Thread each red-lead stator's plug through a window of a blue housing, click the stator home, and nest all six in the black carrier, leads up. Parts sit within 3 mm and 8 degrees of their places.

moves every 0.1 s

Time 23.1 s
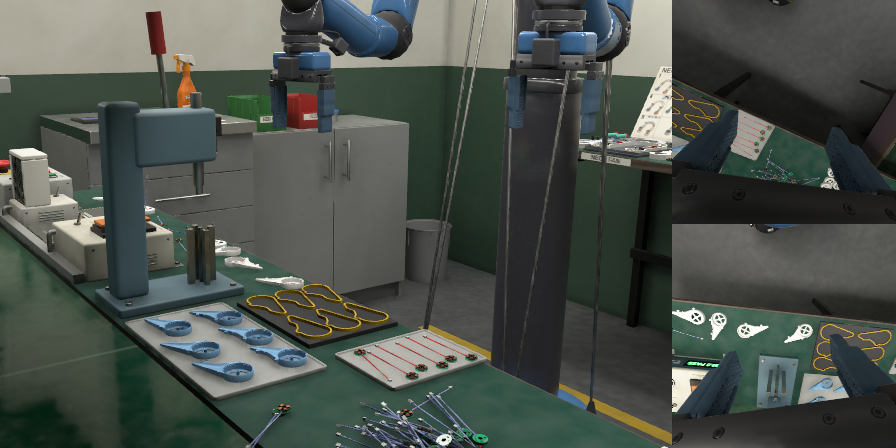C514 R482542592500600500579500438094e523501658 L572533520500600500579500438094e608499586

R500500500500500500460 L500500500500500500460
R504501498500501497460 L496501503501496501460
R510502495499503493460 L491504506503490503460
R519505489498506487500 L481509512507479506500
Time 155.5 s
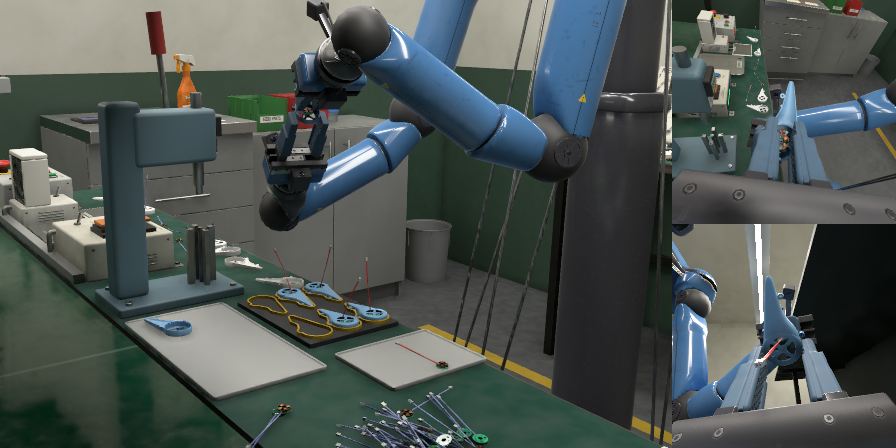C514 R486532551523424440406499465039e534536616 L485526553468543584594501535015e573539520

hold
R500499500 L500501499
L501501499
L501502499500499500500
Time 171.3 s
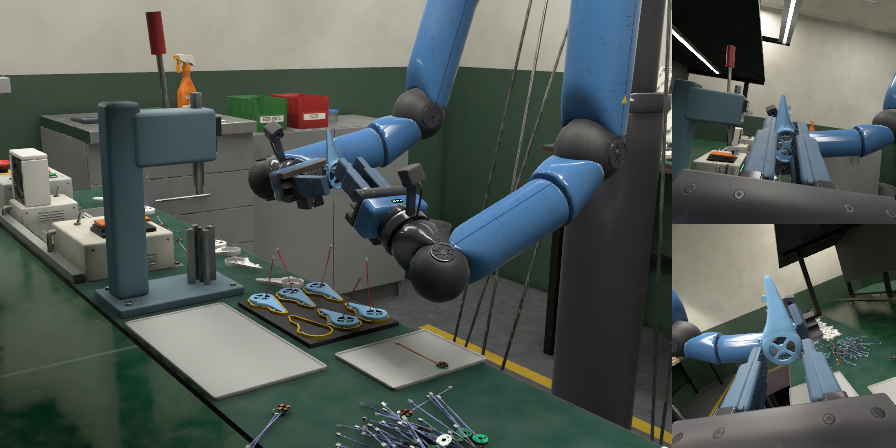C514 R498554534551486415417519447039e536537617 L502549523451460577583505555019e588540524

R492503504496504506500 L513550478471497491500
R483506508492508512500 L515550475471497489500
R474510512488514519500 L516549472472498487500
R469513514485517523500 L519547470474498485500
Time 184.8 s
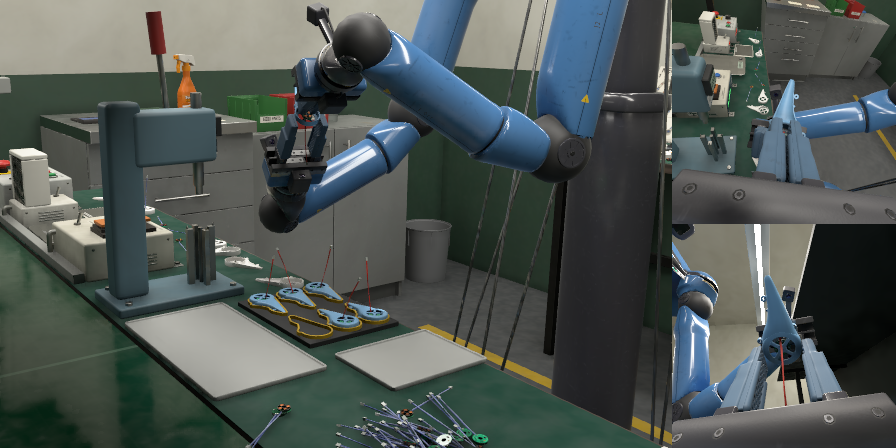C514 R486533552524423440407500463039e534536616 L485528554467542584593500537006e574539520

L499505505
L499506505
L498506505
hold
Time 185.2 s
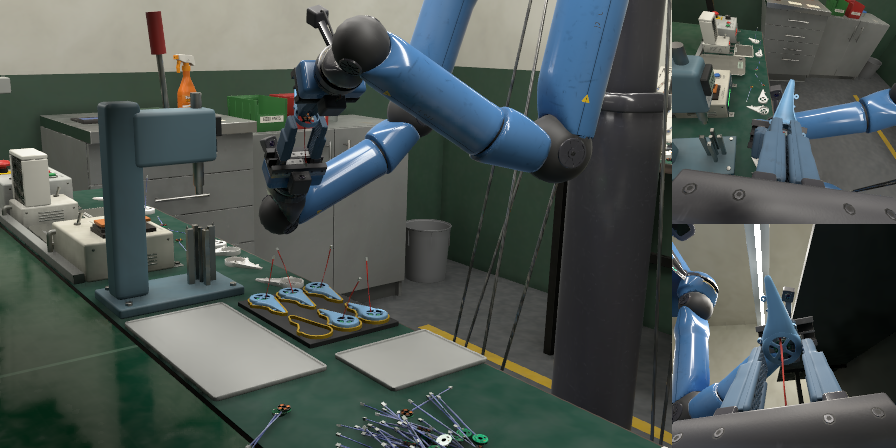C514 R486534552523423440407500464039e533536616 L485529555467542584593500537006e575539521

L499505504
R502495496
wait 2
L500502501
L501498498
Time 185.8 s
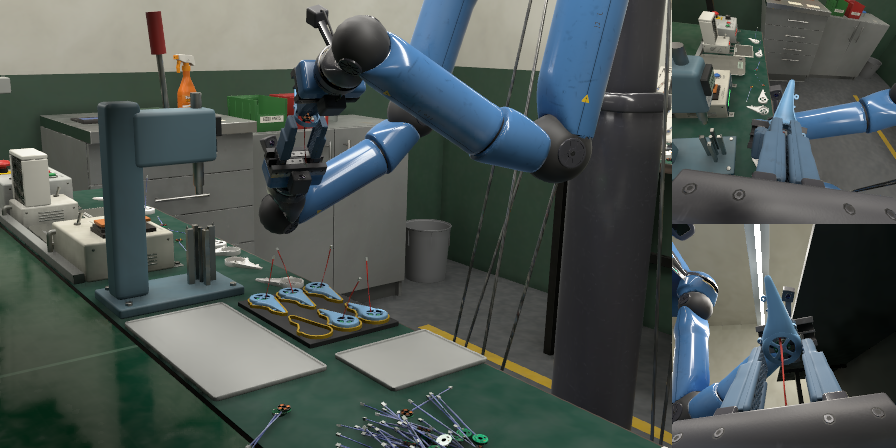C514 R486533552523423440407500463039e534536616 L485528554467542584593500537006e575539521

L502493494
L501486488500500500540
L496480479500499500540
R501501499500500501500 L490477472499499500540
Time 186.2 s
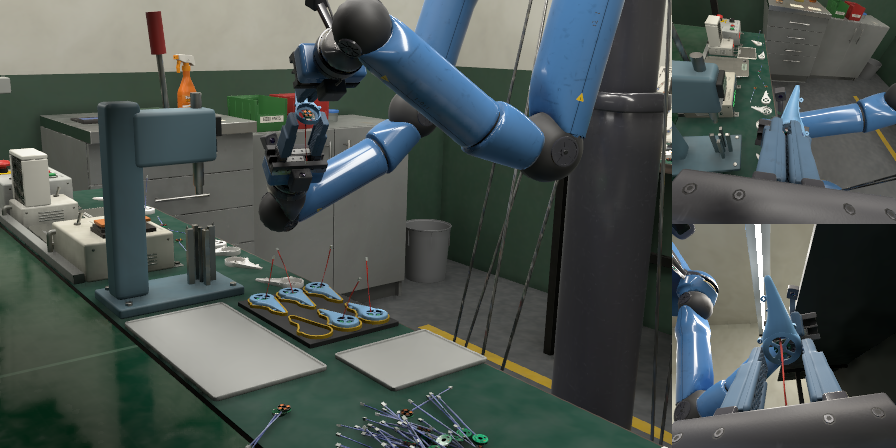C514 R486532551524423440407499463039e534536616 L484522547466542584593500537006e571538519

R507503496502501505500 L483476465499499499540
R515505491504501510500 L477476460499498499540
R526509484506500519500 L475478458499498500540
R535513478507500528500 L476481457499498500540
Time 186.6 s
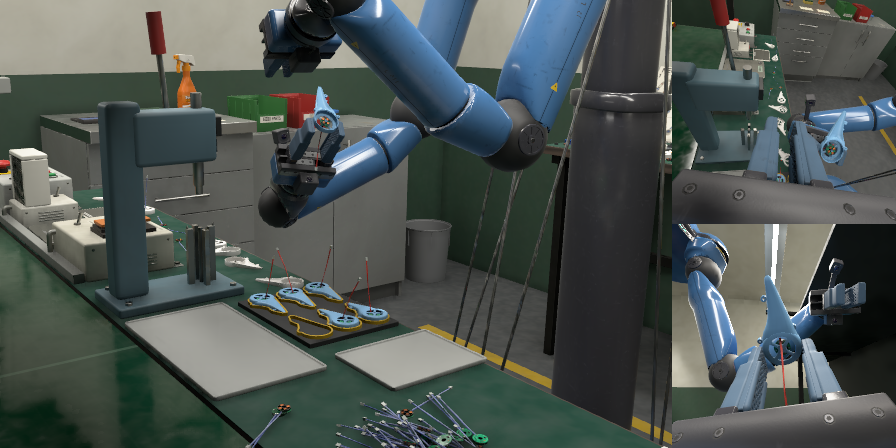C514 R495536546539435435409481464039e535536616 L474512530464544583592500540023e556533510

R537516476507500534500 L476487455499497499540
R535517477506499537500 L477494454499496500529
R530518478503497538500 L480506456499496500500
R527519478501495538500 L484518459499496499500
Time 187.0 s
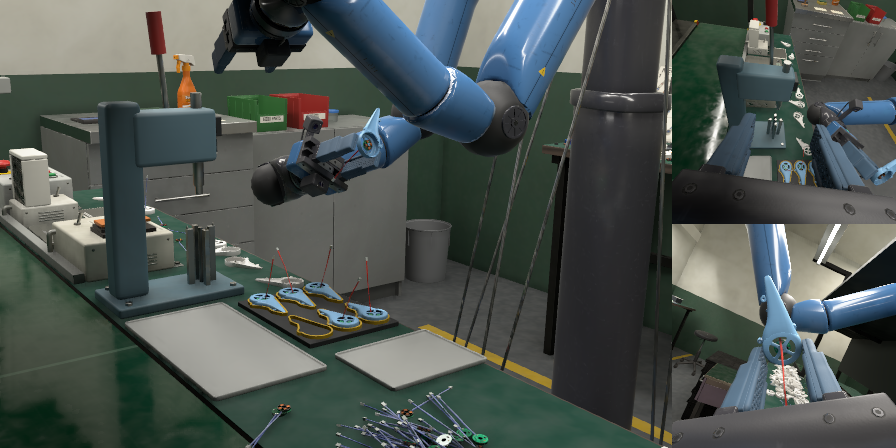C514 R510543535568470433433438459039e535536614 L464511510461545580590500544059e546526499

R523519479499493539500 L491531466499496500500
R519519481498492539500 L497541476499496500500
R515519482496489539500 L503547486499497500500
R511519483495487538500 L506545494499498500500
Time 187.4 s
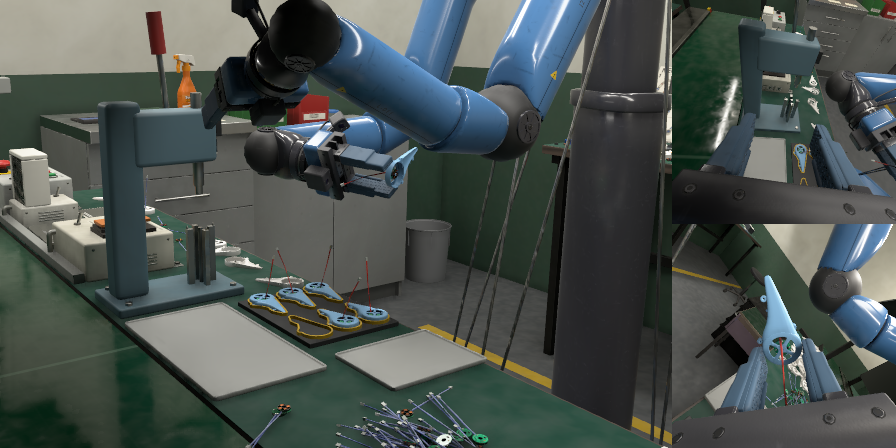C514 R518552527582513445485411457039e532534609 L464530500457545578588500548059e550528497

R506518483494485538500 L506534498499498499500
R502518484493482538500 L504522500
R498519485493480537500 L502511500
R493519486493478536500
